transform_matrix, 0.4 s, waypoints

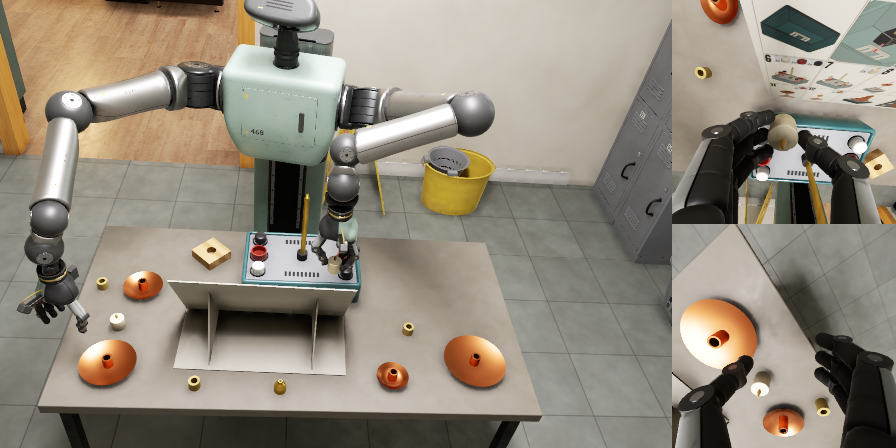R 619 -401 91, 0 1 -100, -33 -94 -1, 71, tips 0 -45 145, 23 43 146, 0 44 147, -23 43 146. L 403 202 214, 0 1 -100, 17 -99 -1, 31, tips 0 24 145, 23 -19 146, 0 -24 147, -23 -19 146. Base. Camera 1478 243 1245, -76 -3 -65, -13 99 9
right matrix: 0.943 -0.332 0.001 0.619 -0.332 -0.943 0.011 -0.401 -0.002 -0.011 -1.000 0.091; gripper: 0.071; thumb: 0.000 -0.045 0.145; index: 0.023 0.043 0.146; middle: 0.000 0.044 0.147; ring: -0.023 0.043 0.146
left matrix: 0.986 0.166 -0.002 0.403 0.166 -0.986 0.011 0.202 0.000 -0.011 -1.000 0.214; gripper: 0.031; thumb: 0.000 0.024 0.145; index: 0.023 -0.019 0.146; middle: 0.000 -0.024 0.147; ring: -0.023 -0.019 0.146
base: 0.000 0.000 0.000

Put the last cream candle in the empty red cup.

right matrix: 0.943 -0.332 0.001 0.619 -0.332 -0.943 0.011 -0.401 -0.002 -0.011 -1.000 0.092; gripper: 0.072; index: 0.023 0.044 0.146
left matrix: 0.986 0.166 -0.003 0.409 0.166 -0.986 0.002 0.179 -0.003 -0.003 -1.000 0.195; gripper: 0.016; thumb: 0.000 0.021 0.144; middle: 0.000 -0.018 0.146
